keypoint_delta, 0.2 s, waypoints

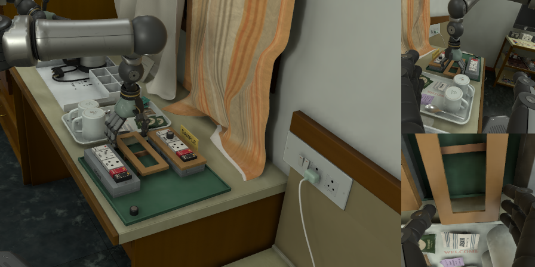R -163 887 1421, -3 100 0, -84 -3 -53, 95, tips 0 -57 145, 23 55 147, 0 56 147, -23 55 146. L -425 643 1644, 64 7 -76, -76 -10 -65, 126, tips 0 76 145, 23 -74 147, 0 -74 147, -23 -74 147. Camera 927, 4 52 86, 100 -8 0

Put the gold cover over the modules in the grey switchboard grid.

R500501500493500495507501504t500504500i500496500m500495500r500494500 L500500500
